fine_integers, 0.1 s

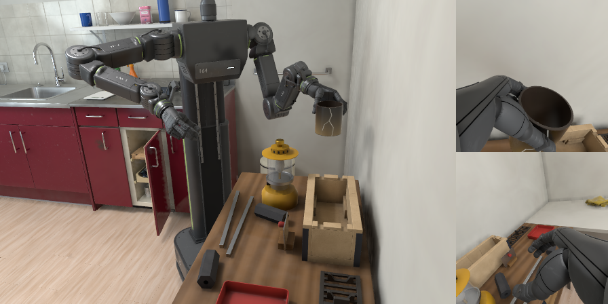R 505 -222 272, 33 73 -59, 91 -41 0, 53, tips 13 6 104, 20 73 106, 5 73 105, -8 34 55, -18 33 50. L 617 176 306, 71 -42 -57, -51 -86 0, 73, tips 13 3 105, 17 -84 105, 3 -82 105, -11 -78 102, -23 -78 90. Base. Camera 1524 -513 624, -87 33 -37, 38 93 -5
50453,-22177,27171,-20462,-13205,-10371,5345,1271,648,10435,1958,7254,10566,538,7254,10547,-795,3418,5537,-1821,3292,5005,61673,17565,30599,24935,-6863,13087,7335,1308,311,10538,1741,-8364,10534,306,-8203,10514,-1065,-7793,10205,-2325,-7823,9032,0,0,0

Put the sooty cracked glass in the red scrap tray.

50414,-22238,27177,-20452,-13198,-10379,5344,1252,601,10422,1960,7235,10566,535,7242,10548,-795,3419,5550,-1791,3290,4947,61624,17507,30654,24938,-6867,13095,5829,1322,-1695,10740,1736,-6982,10654,328,-7418,10523,-1046,-7588,10225,-2335,-7817,9035,1085,-3356,253
